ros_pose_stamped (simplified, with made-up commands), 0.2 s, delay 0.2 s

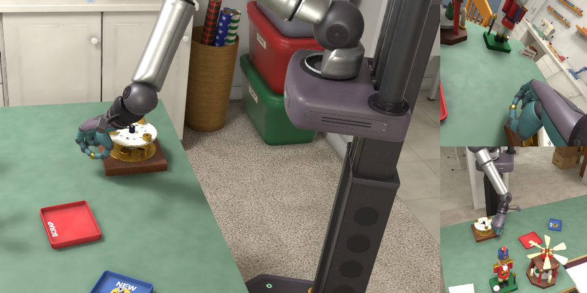R 599 103 59, 3 0 -100, 91 -41 3, 2, tips 17 34 107, 18 57 109, 6 45 63, -10 44 56, -22 42 51. Base. Camera 260 1416 977, 2 -84 -54, -99 -9 11
pose: {position: {x: 0.5993, y: 0.1026, z: 0.0591}, orientation: {x: 0.841, y: 0.541, z: 0.014, w: 0.008}}
gripper: {position: 0.0020}
thumb: {thumb_x: 0.0172, thumb_y: 0.0339, thumb_z: 0.1070}
index: {index_x: 0.0183, index_y: 0.0569, index_z: 0.1090}
middle: {middle_x: 0.0062, middle_y: 0.0448, middle_z: 0.0627}
ring: {ring_x: -0.0101, ring_y: 0.0435, ring_z: 0.0556}
little: {little_x: -0.0219, little_y: 0.0420, little_z: 0.0508}
base: {forward: 0.0000, left: 0.0000, turn_left: 0.000}

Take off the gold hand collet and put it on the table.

pose: {position: {x: 0.6162, y: 0.1315, z: 0.0022}, orientation: {x: 0.877, y: 0.481, z: 0.016, w: 0.007}}
gripper: {position: 0.0000}
thumb: {thumb_x: 0.0183, thumb_y: 0.0442, thumb_z: 0.1013}
index: {index_x: 0.0202, index_y: 0.0461, index_z: 0.1032}
middle: {middle_x: 0.0062, middle_y: 0.0448, middle_z: 0.0628}
ring: {ring_x: -0.0101, ring_y: 0.0436, ring_z: 0.0553}
little: {little_x: -0.0215, little_y: 0.0420, little_z: 0.0512}
